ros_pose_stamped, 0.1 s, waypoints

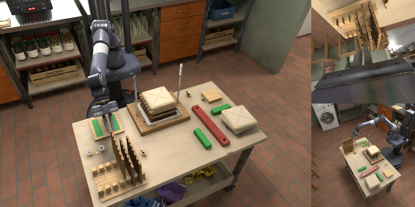R 781 -227 233, 69 -1 -73, 0 100 -2, 10. Base. Camera 1467 -333 1055, -64 31 -70, 42 91 1
pose: {position: {x: 0.7810, y: -0.2272, z: 0.2332}, orientation: {x: -0.004, y: 0.929, z: -0.008, w: 0.370}}
gripper: {position: 0.0096}
base: {forward: 0.0000, left: 0.0000, turn_left: 0.000}

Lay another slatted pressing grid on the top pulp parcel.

pose: {position: {x: 0.7432, y: -0.2078, z: 0.2949}, orientation: {x: -0.014, y: 0.947, z: -0.075, w: 0.313}}
gripper: {position: 0.0004}
base: {forward: 0.0002, left: 0.0001, turn_left: 0.000}
